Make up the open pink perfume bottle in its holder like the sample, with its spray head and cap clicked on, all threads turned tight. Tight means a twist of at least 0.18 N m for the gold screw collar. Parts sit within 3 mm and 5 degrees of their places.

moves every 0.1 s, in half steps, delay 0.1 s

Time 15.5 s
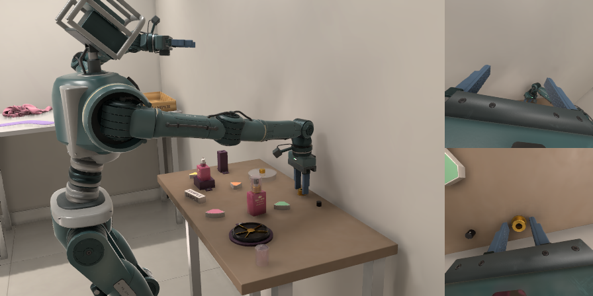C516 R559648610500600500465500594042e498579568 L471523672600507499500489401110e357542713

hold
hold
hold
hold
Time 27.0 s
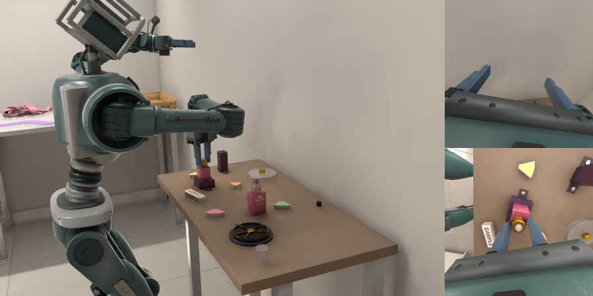C516 R475628638500600500565500576036e499573568 L471523672600507499499489401110e356542713

R500500500500384500500
R500500500500384500500
R500500500500384500500
R500500500500384500500
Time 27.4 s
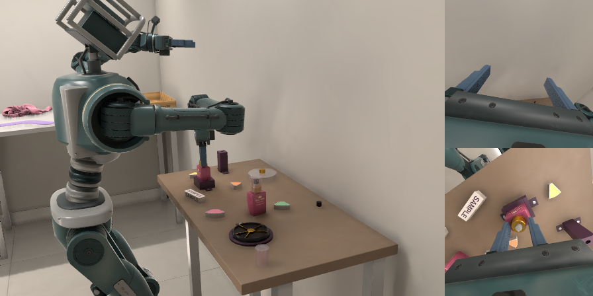C516 R475628638500600500477500597036e499571568 L471523672600507499499489401110e356542713

R500500500500386500500
R500500500498386499500
R500500500498384499500
R500500500500384500500
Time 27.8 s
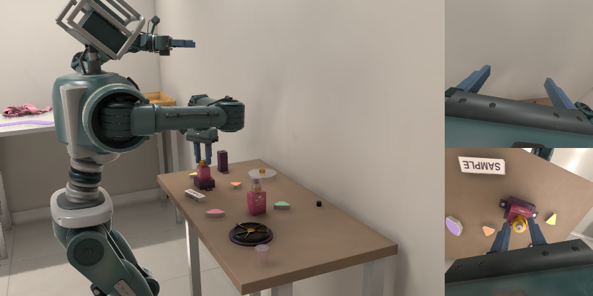C516 R475628638500600500413500550036e500569568 L471523672600507499499489401110e356542713

R500500500500392500464
R500500500500428500500
R499500502500476500500
R500500500500538500500
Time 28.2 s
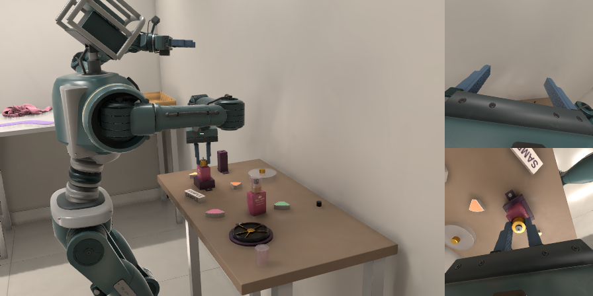C516 R475628638500600500401500490027e500568568 L471523672600507499499489401110e356542713

R500500500500588500500
R500500500500612500500
R500500500500618500500
R500500500500616500500
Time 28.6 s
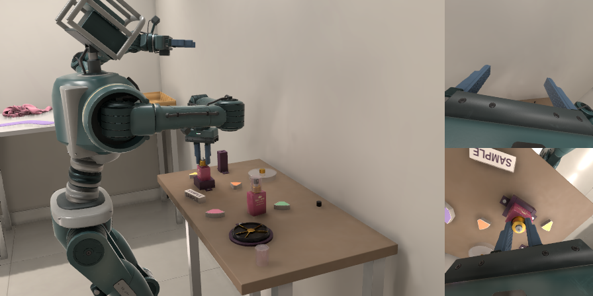C516 R475628638500600500413500548026e500568568 L471523672600507499499489401110e356542713

R502500501502616501500e500514496
R502500501502618501500
R500500500502618501500
R499500502500618500500
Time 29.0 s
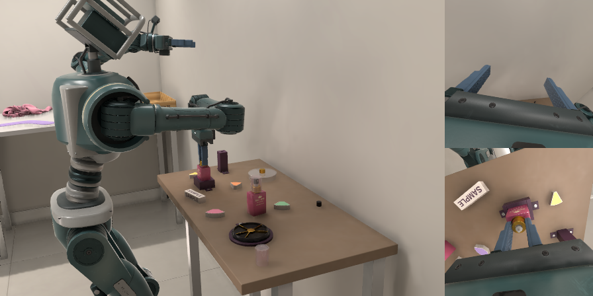C516 R475628638500600500477500597026e499571568 L471523672600507499499489401110e357542713

R499500502500616500500
R499500502501616498500
R500500500503616499500
R500500500503618499500
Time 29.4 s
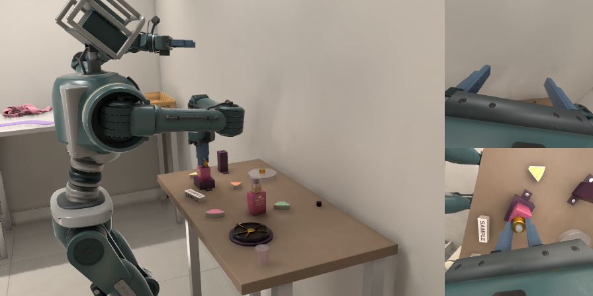C516 R475628638500600499556501583026e499572568 L471523672600507499499489401110e357542713

R502500501502618501500
R501500503500618500500e496516503
R502500501501618498500
R502500501501616498500
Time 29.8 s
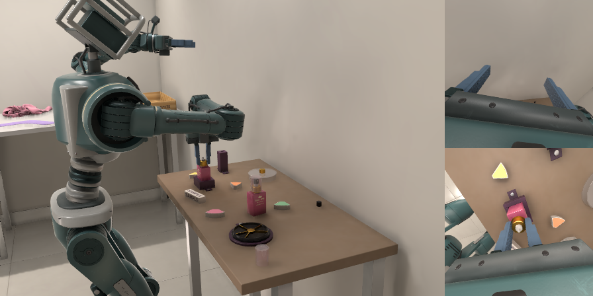C516 R475628638499600500599501513026e499575567 L471523672600507499499489401110e357542713

R502500501501616498500
R500500500498618499500
R500500500499618497500
R500500500501618498500
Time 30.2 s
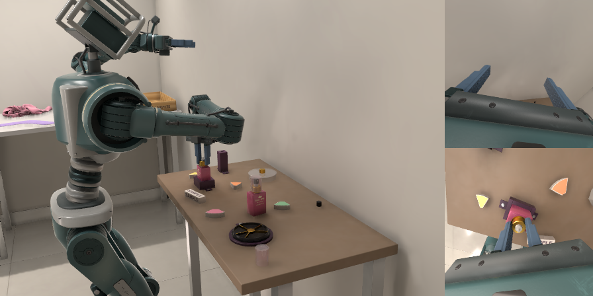C516 R475628639499600500576500436026e498578568 L471523672600507499499489401110e357542713

R500500500501618498500e495520502
R500500500500616500500
R502500501500616500500
R500500500500618500500
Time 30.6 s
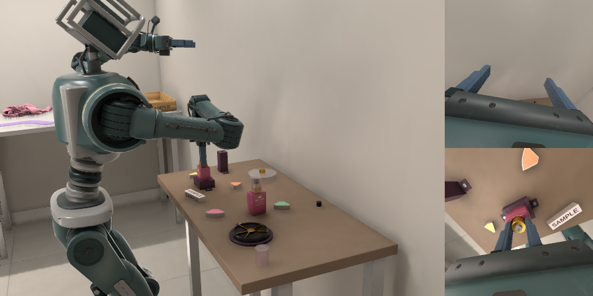C516 R475629639500600500504500400026e497581568 L471523672600507499499489401110e357542713

R500500500500618500500
R500500500500616500500
R500500500502608501500
R500500500501572498500
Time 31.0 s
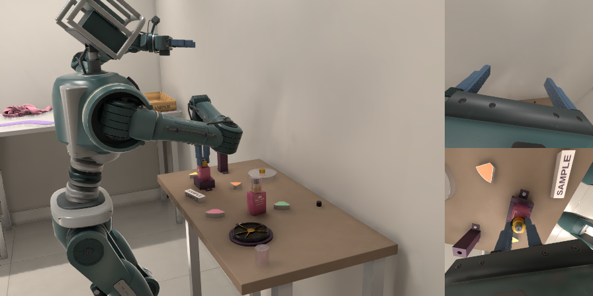C516 R475629638500600499429499430026e496585568 L471523672600507499499489401110e357542713

hold
R501500503500504500500
hold
hold
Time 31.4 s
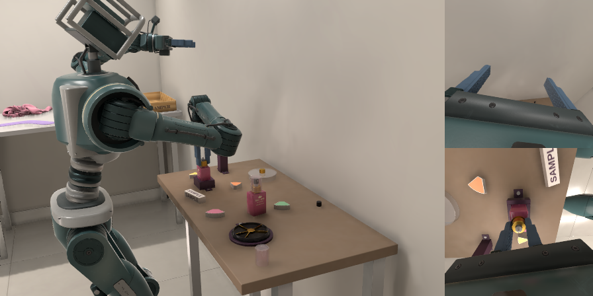C516 R475629638500600499415499447026e495587568 L471523672600507499499489401110e356542713

R500500500503456499510
R500500500503414499500
R500500500500392500500
R500500500500390500500
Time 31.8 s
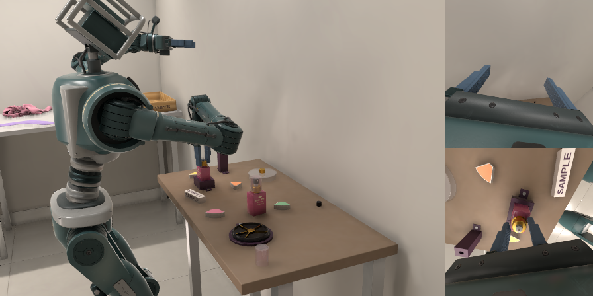C516 R475629639500600500442500419036e496585567 L471523672600507499499489401110e357542713

R500500500500388500500
R501500498500390500500
R500500500500390500500
R500500500500390500500
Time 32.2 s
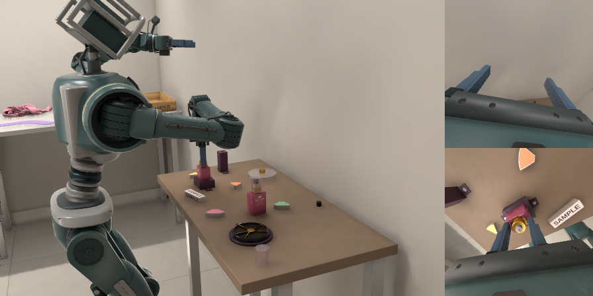C516 R475629639500600500517500401036e497581567 L471523672600507499499489401110e357542713

R500500500500390500500
R500500500500390500500
R500500500500388500500
R500500500500388500500
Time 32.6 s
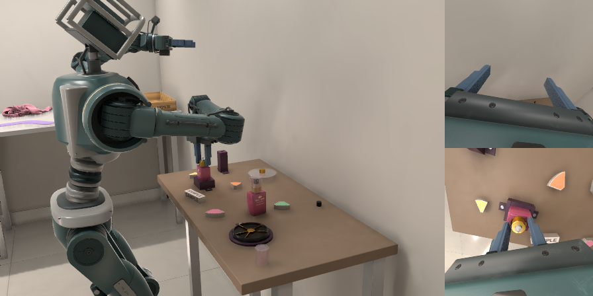C516 R475629639500600500582500442036e498578567 L471523672600507499499489401110e357542713

R500500500500390500500
R500500500500390500500
R500498500500390500500
R500500500500390500500
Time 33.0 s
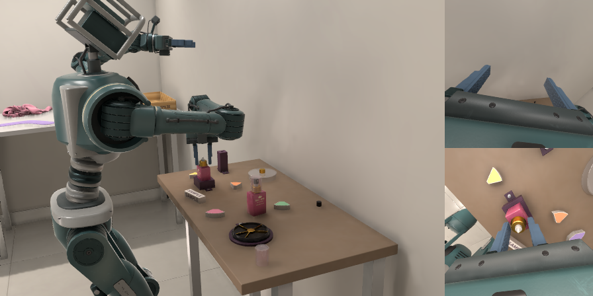C516 R475629639500600500598500518036e499575567 L471523672600507499499489401110e357542713

R500500500500388500500
R500500500500388500500
R500500500500390500500
R500500500500390500500
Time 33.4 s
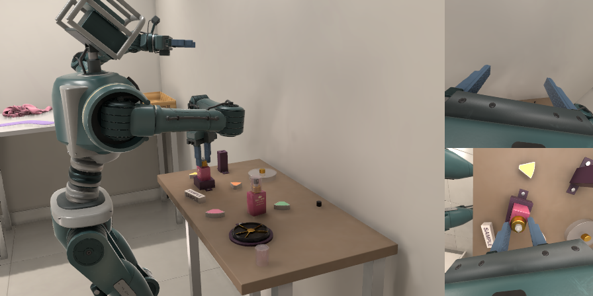C516 R475629639500600500556500583036e499572568 L471523672600507499499489401110e357542713

R500500500500390500500
R500500500500390500500
R500500500500390500500
R500500500500390500500
